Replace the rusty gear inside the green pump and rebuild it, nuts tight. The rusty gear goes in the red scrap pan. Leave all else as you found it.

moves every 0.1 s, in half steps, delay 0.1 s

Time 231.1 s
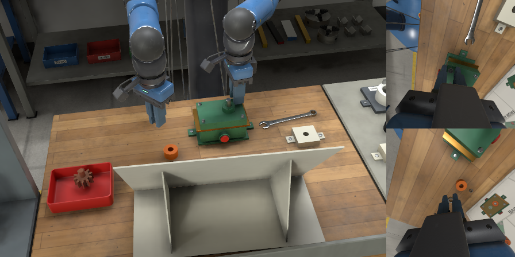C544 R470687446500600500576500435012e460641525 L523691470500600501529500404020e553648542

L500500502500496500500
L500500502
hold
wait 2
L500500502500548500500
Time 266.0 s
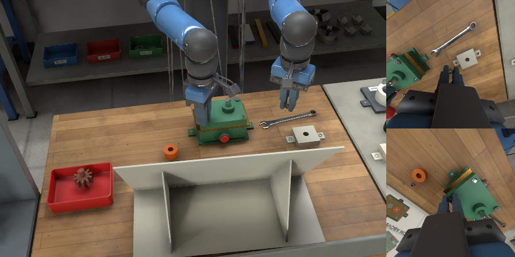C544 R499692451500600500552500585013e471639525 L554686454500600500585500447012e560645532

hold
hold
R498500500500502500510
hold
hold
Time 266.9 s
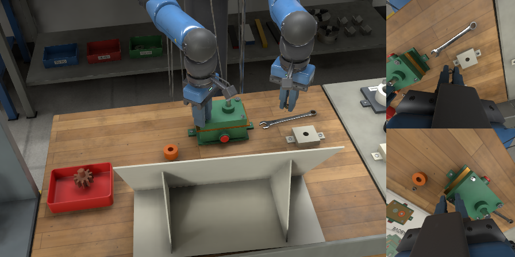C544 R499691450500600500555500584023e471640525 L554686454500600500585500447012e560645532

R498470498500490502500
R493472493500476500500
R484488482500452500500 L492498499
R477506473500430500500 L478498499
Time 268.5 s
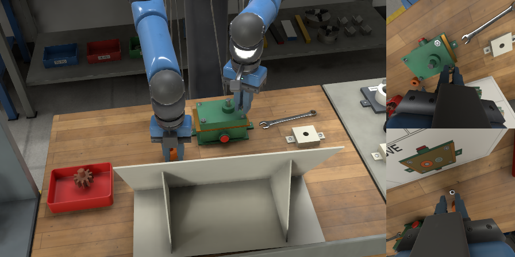C544 R479703428500600500400500502023e466626505 L525685453500600500585500447012e550642527

R496504497500484500500
hold
hold
R500498500
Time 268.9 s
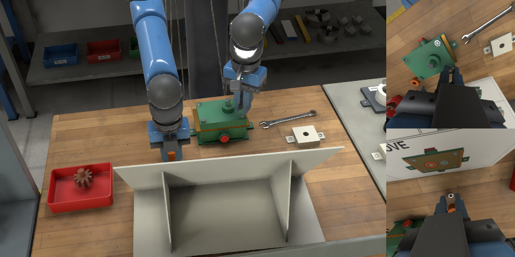C544 R478704427500600500400500491023e466624503 L525685453500600500585500447012e550642527

hold
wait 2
L500506500
L500516500
L500522500
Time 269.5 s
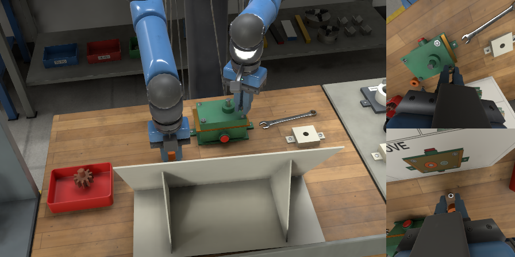C544 R478704427500600500400500491023e466624503 L525687453500600500585500447012e550642527

L500522500
L500516500
L500510500
hold
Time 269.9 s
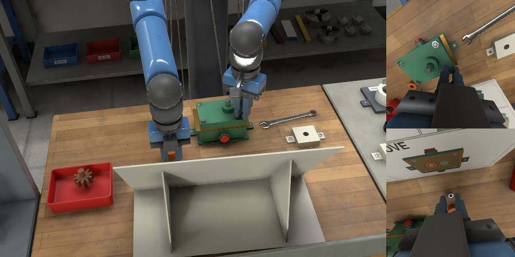C544 R478704427500600500400500491023e466624503 L525690453500600500585500447012e550642528

hold
hold
R500508500 L500502500500546500500
R500518500 L500502500500594500500
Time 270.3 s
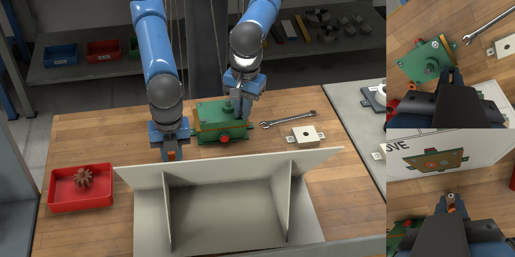C544 R478705427500600500400500491023e466624503 L525690453500600500577500436012e550642528

R500524500 L500502500500610500500
R500524500 L500502500500610500500
R500516500 L500502500500610500500
R500510500 L500502500500612500500
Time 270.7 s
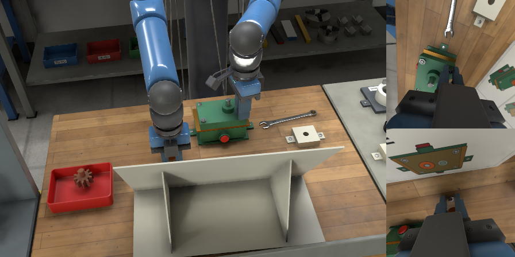C544 R478709427500600500400500491023e466622501 L525690453500600500515500401012e550642528

L500502500500612500500
L500502500500610500500
L500502498500610500500
L500502498500612500500
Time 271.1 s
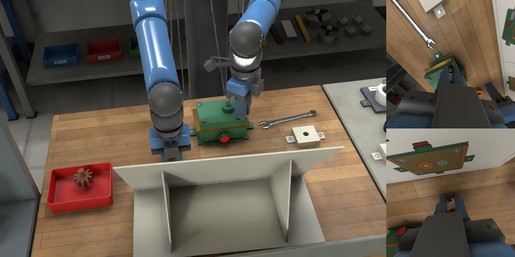C544 R478710427500600500400500491023e466621500 L525690453500600500437500423012e550642528

L500502498500612500500
L500502498500612500500
L500502498500610500500
L500502498500610500500
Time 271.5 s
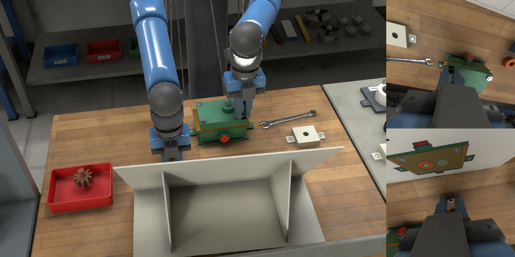C544 R478710427500600500400500491023e466621500 L525690453500600500400500496012e550642528

L498502498500612500500
L498502498500612502500
L498502498500612502500
L498502498498610500500
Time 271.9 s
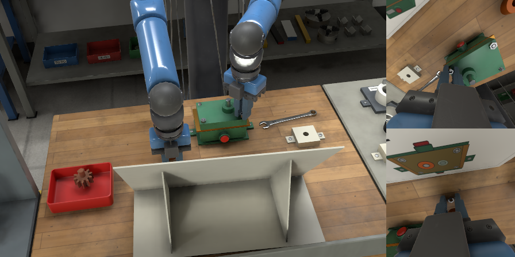C544 R478710427500600500400500491023e466621500 L525691453500600500438500579012e550642528

L498502498498610500500
L498502498500612500500
L498502498500612500500
L496502498500612500500
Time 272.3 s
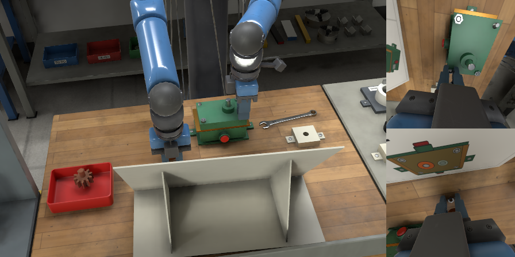C544 R478710427500600500400500491023e466621500 L525691453500600500517500599012e550642528

L496502500500610500500
L498502500500612502500
L498502500500612502500
L498502500500610500500
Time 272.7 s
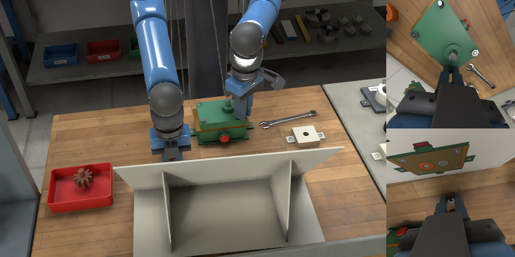C544 R478710427500600500400500491023e466621500 L525691453500600500585500553012e550642528

L498502500500610500500
R500500500500500500477 L498502500500604500510
L498502500500566500508
hold
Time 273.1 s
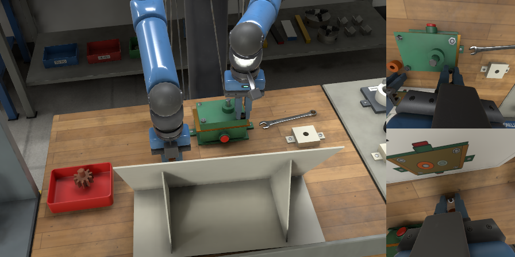C544 R478710427500600500400500491022e466621500 L525691453500600500600500490012e550642528

hold
L500500500500492500500
L500498502500452500500
L500498502500410500500
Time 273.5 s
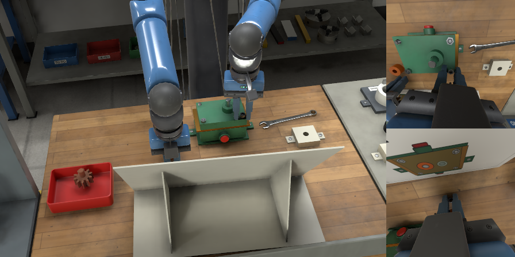C544 R478710427500600500400500491012e466621500 L525691453500600500600500493020e550642528

L500500500500390500500
L500500500500386500500
L500498500500386500500
L500498500500386500500
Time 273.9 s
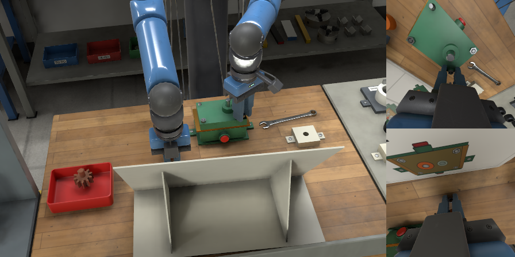C544 R478710427500600500400500491012e466621500 L525691453500600500572500569020e550642528

L500498500500386500500
L500498500500386500500
L500500502500386500500
L500500502500386500500
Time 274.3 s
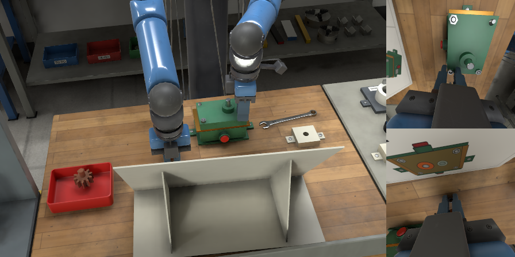C544 R478710427500600500400500491012e466621500 L525691453500600500483500599020e550642528

L500500500500386500500
L500498500500386500500
L500498500500386500500
L500500500500386500500
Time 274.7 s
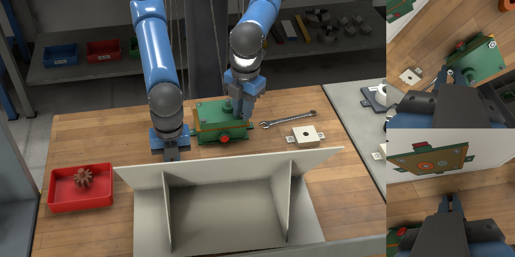C544 R478710427500600500400500491012e466621500 L525691453500600500420500559020e550642528

L500500500500386500500
L500498500500386500500
L500498500500386500500
L500500500500386500500
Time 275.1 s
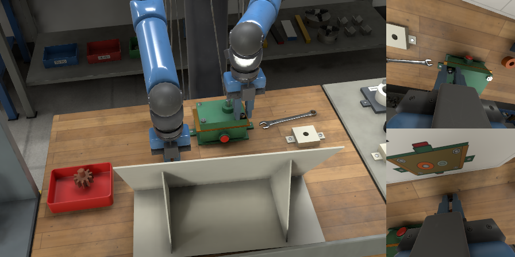C544 R478710427500600500400500491012e466621500 L525690453500600500403500476020e550642528

L500500502500386500500
L500498502500386500500
L500498500500386500500
L500500500500386500500
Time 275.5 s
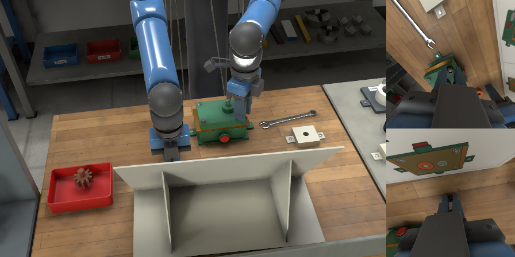C544 R478710427500600500400500491012e466621500 L525690453500600500465500406020e550642528

L500500500500386500500
L500498500498394500480
L500498500498434500500
L500500502500478500500
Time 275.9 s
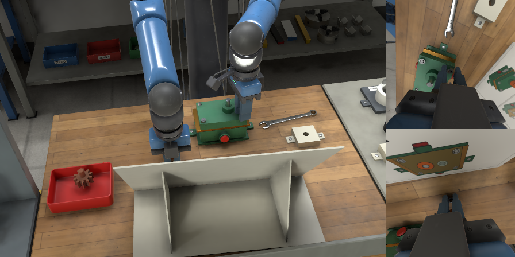C544 R478710427500600500400500491012e466621500 L525690453500600500536500407020e550642528

hold
L500500500
hold
R500500500
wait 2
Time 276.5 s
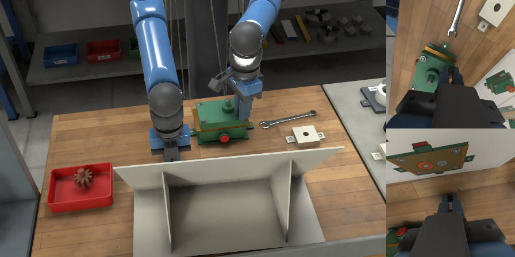C544 R478710427500600500400500491012e466621500 L525690453500600500537500407012e550642528

R500488500 L500500500500548500500
R500474500500496500500 L500500500500596500500
R499466506500480500500 L500500500500612500500
R495464511500460500500 L500500500500614500500
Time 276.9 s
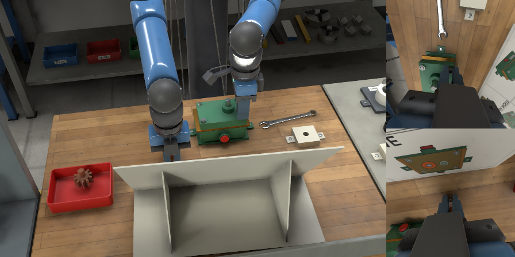C544 R478705427500600500401500484012e465624503 L525690453500600500480500402012e550642528

R492470515500434500500 L500500500500614500500
R490478519500412500500 L500500498500614500500
R491480523500404500500 L500500498500614500500
R491480523502402500500 L500500498500614500500
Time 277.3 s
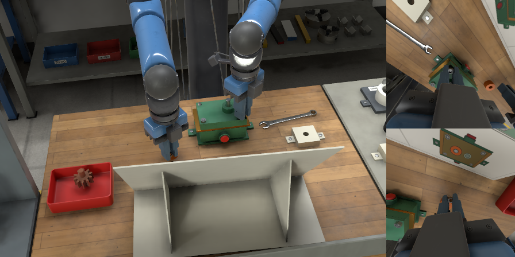C544 R476700432500600499428500431012e464631510 L525690453500600500412500452012e550642528

R490482521502400500500 L500500498500614500500
R490482521500400500500 L500500498500614500500
R490480521500402500500 L498500498500614500500
R488480522500402502500 L498500498500614500500
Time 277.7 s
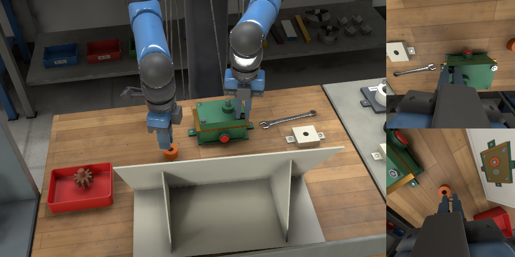C544 R474695437501600500496500400012e462635516 L525690453500600500407500537012e550642528

R488480522500400502500 L498500498500614500500
R491482523500400500500 L498500498500614502500
R491482523502402500500 L498500498500614502500
R490480521502402500500 L498500498498614500500
